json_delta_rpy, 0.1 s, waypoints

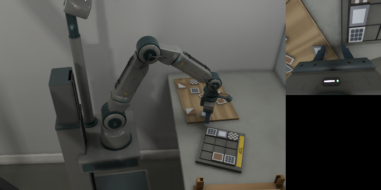R 535 -8 48, 0 -1 -100, -44 -90 0, 54. Base. Camera 82 -1134 1096, 9 79 -61, 99 -13 -3

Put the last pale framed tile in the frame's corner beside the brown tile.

{"arm": {"position": {"x": 6.3, "y": 57.8, "z": -7.9}, "rotation": {"roll": 0.2, "pitch": -0.1, "yaw": 0.1}, "grip": 0.50}, "base": {"forward": 0.3, "left": 0.0, "turn_left": 0.0}}
